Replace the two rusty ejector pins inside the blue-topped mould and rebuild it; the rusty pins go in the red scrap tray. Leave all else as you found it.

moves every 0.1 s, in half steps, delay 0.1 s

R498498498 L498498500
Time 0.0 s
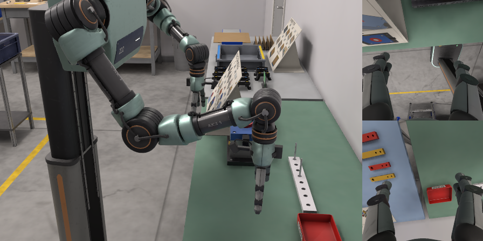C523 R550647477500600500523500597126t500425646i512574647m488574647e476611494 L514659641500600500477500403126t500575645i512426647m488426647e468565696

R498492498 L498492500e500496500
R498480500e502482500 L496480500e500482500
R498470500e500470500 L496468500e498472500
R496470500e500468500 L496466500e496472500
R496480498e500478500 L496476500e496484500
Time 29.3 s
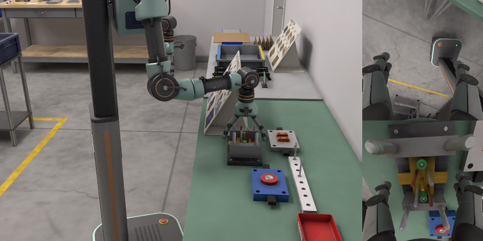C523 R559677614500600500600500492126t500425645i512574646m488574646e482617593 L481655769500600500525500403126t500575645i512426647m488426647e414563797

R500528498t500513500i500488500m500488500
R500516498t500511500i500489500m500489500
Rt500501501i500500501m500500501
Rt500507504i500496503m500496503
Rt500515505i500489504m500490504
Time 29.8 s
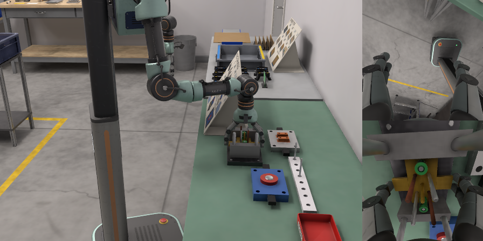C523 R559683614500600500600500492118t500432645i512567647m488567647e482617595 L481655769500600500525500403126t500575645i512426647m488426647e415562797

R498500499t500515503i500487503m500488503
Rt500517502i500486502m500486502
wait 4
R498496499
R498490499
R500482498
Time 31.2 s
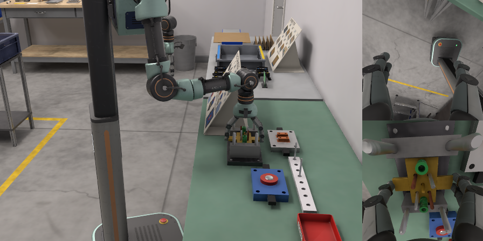C523 R559676614500600500600500492114t500434646i512566647m488566647e482617594 L481655769500600500525500403126t500575645i512426647m488426647e415562797

R500458498
R498450499
R498442499
R498444499
R500456498
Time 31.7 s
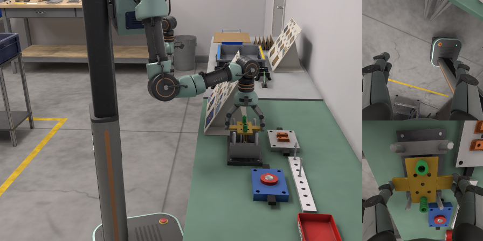C523 R558664614500600500600500492114t500434646i512566647m488566647e483616591 L481655769500600500525500403126t500575645i512426647m488426647e415562797

R500470500
R500484500
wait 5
R500498498
hold
hold
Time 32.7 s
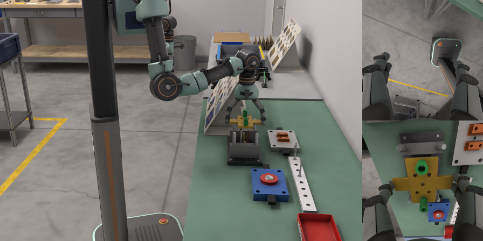C523 R559659614500600500600500492114t500434646i512566647m488566647e485616590 L481655769500600500525500403126t500575645i512426647m488426647e415562797

hold
R507494504
R521490509
R541488516
R558488527
R577490534
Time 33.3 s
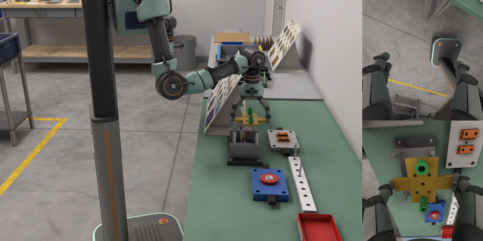C523 R565657617500600500600500492114t500434646i512566647m488566647e490616593 L481655769500600500525500403126t500575645i512426647m488426647e415562797

R590492539
R595496540
R592500539
R585514536
R571530530
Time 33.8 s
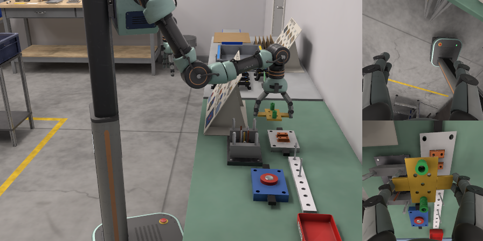C523 R590657628499600500600501492114t500434646i512566647m488566647e511610609 L481655769500600500525500403126t500575645i512426647m488426647e415562797

R550554520500500498500
R532570513
R514574505
R502566500
R497548497
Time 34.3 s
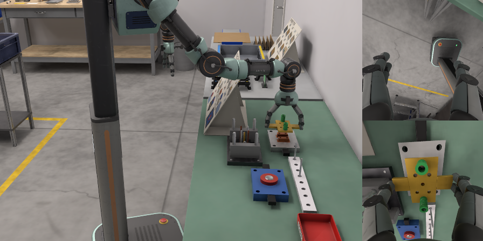C523 R601674633499600499600501492114t500434646i512566647m488566647e524602617 L481655769500600500525500403126t500575645i512426647m488426647e415562797

R497530497
R499516496
R498512499500500500500
R498506499
hold
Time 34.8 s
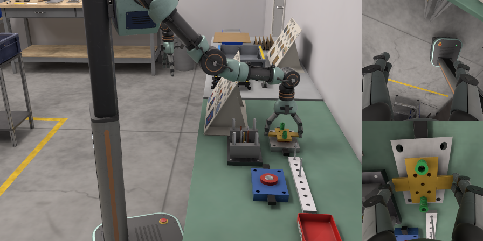C523 R600681632499600499600501492114t500434646i512566647m488566647e525601618 L481655769500600500525500403126t500575645i512426647m488426647e415562797

hold
Rt500512502i500489502m500490502
Rt500504501i500496501m500497501
Rt500499500i500501500m500501500
Rt500498500i500502500m500502500
Rt500497500i500503500m500503500
R498496499t500496500i500504500m500504500
R500486498t500494500i500505500m500505500
R500472498
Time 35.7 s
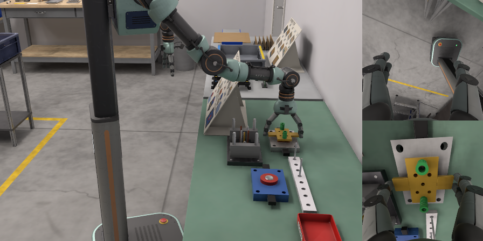C523 R600681632500600499600500492123t500430646i512570647m488570647e525601618 L481655769500600500525500403126t500575645i512426647m488426647e415562797

R497448497
R495426497
R490412494500496500500
R483410488502492500500t500504500i500496500m500496500
R465432476502484500500t500512500i500488500m500488500
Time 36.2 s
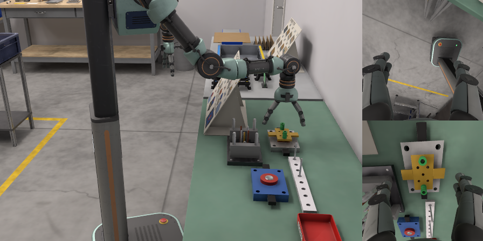C523 R600666632500600499600500493126t500425646i512574647m488574647e522604616 L481655769500600500525500403126t500575645i512426647m488426647e415562797

R448454466502478500500i500489500
R431476453504470499500t500509499i500489499m500490499
R421490448506464499500t500507499i500489499m500490499
R416498445505462497500t500506500i500489500m500489500
R418500444503464497500t500506500i500488500m500488500
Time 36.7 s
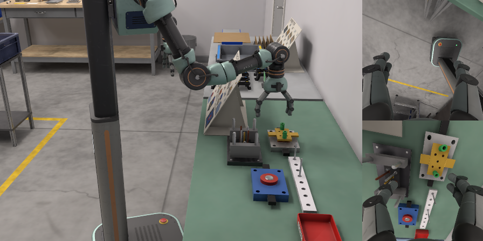C523 R585655623502600502599497516100t500439646i512557646m488558647e508612603 L481655769500600500525500403126t500575645i512426647m488426647e415562797

R423498447504466499500t500507500i500487500m500488500
R428498450504466499500t500508500i500488500m500488500
R443504461504472499500t500508500i500488500m500488500
R456512472504480499500t500509500i500488500m500488500
R475518484502490500500t500509500i500488500m500488500
